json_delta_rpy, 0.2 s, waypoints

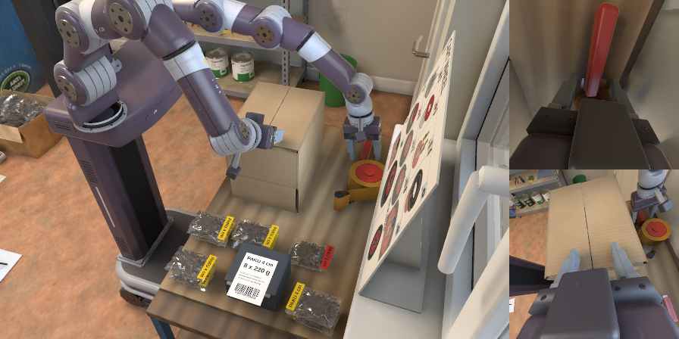R 445 -77 257, 1 82 -58, 100 -1 0, 60. L 664 141 57, 20 0 -98, 98 0 20, 62. Base. Camera 743 -815 896, -30 66 -69, 93 36 -6

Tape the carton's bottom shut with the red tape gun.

{"right": {"position": {"x": 0.0, "y": 0.4, "z": -3.8}, "rotation": {"roll": -0.4, "pitch": 0.1, "yaw": 0.0}}, "left": {"position": {"x": 2.4, "y": -0.1, "z": -20.9}, "rotation": {"roll": 0.3, "pitch": 0.3, "yaw": -0.1}}, "base": {"forward": 0.1, "left": 0.0, "turn_left": 0.0}}
